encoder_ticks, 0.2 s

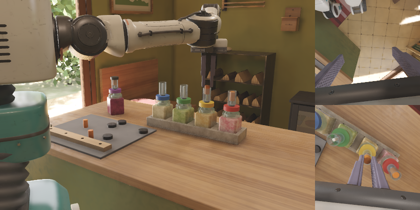R joints -13 92 24 60 -94 100 0, 318 -716 204, 0 0 -100, -50 -87 0, 19. L joints -28 133 53 127 129 -80 63, 316 197 289, 0 0 -100, 0 100 0, 128. Torso joints 383. Base. Camera -701 -144 439, 91 -33 -27, -34 -94 0
1896,3094,2322,2729,978,3187,2049,19,1726,3566,2655,3491,3517,1142,2766,128,383,0,0,2048

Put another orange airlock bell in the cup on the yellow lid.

1897,3090,2321,2730,976,3185,2049,11,1726,3566,2655,3491,3517,1142,2766,128,383,0,0,2048
